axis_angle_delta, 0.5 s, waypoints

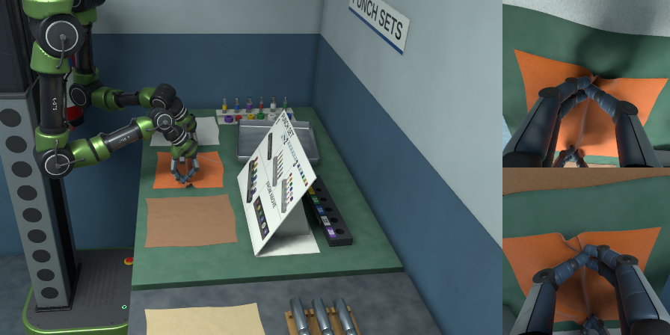R 403 -112 841, -1 0 -100, -100 0 1, 0, tips 0 -5 143, 12 5 145, -12 5 145. L 406 71 843, 0 0 -100, 100 7 0, 0, tips 0 6 145, 12 -3 146, -12 -4 147. Base. Camera 409 -1600 1798, 13 84 -52, 99 -12 4

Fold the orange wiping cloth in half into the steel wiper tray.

right position: 0.0 0.0 3.3; thumb: 0.0 1.6 -0.9; index: 0.0 -1.5 -0.7; middle: 0.0 -1.3 -0.6
left position: 0.0 0.1 3.1; thumb: 0.0 -2.4 -1.4; index: 0.0 1.8 -1.0; middle: 0.0 1.9 -1.0
base: 0.0 0.0 0.0
